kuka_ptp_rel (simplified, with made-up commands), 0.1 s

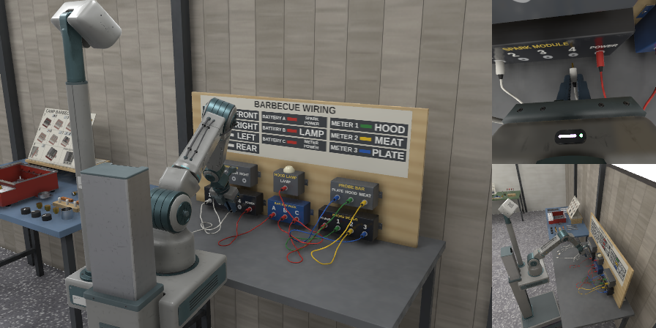R joints 5 51 25 98 -89 27 96, 694 109 51, 52 -7 -85, -15 -99 -1, 12. Torso joints 553. Camera -1039 -737 773, 88 40 -27, 41 -91 -2

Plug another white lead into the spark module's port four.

PTP_REL {A1 -0.26, A2 0.26, A3 -0.34, A4 -0.53, A5 -0.52, A6 0.21, A7 0.80}
GRIP(0.0)
